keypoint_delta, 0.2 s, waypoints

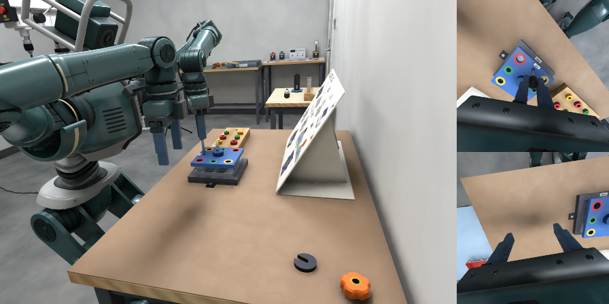R -145 230 608, -1 100 0, 16 0 99, 81. L -99 267 836, 2 100 -1, -25 1 97, 17. Base. Camera 395, -3 37 93, 100 7 0

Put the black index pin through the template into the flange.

R500500500 L500506500504499484496499515 B500500500
